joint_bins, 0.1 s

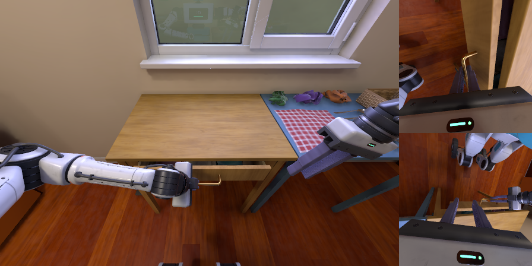R joints 126 82 -120 123 -68 80 -141, 346 -281 942, 0 33 -94, 0 94 33, 42. L joints 68 29 -103 118 35 -67 8, 404 16 738, 39 -25 -89, 91 -1 40, 11. Torso joints 317. Base. Head 0 45. Camera 151 0 1289, 71 0 -71, 0 -100 0

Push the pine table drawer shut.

128 128 128 128 128 128 128 84 129 128 129 125 129 131 125 15 128 128 128 128 128 128
